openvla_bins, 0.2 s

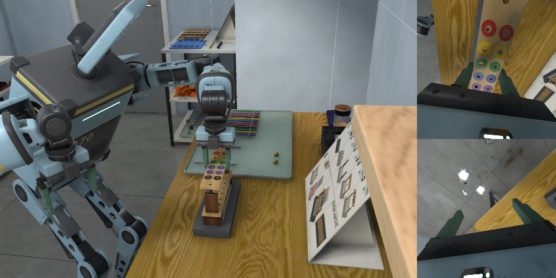R -341 147 1026, 5 89 44, 71 -35 61, 110. L 27 79 1262, 5 89 45, 98 4 -19, 55. Base. Camera 804, -5 -89 -45

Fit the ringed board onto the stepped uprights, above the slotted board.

128 128 128 128 128 128 255 128 130 128 128 128 128 105 128 128 128
